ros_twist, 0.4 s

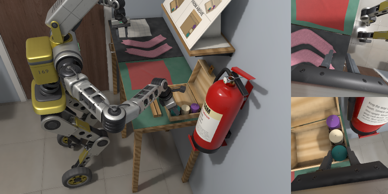R 516 -356 64, 50 -6 -87, -11 -99 1, 44. L 399 230 133, 6 -19 -98, -99 14 -9, 40. Base. Camera 53 -1061 991, 27 64 -72, 94 -33 6

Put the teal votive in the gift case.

right_twist: {linear: {x: 0.000, y: 0.000, z: -0.023}, angular: {x: 0.00, y: 0.00, z: 0.00}}
right_gripper: {position: 0.034}
left_twist: {linear: {x: 0.000, y: 0.000, z: 0.000}, angular: {x: 0.00, y: 0.00, z: 0.00}}
left_gripper: {position: 0.040}
cmd_vel: {linear: {x: 0.000, y: 0.000}, angular: {z: 0.000}}
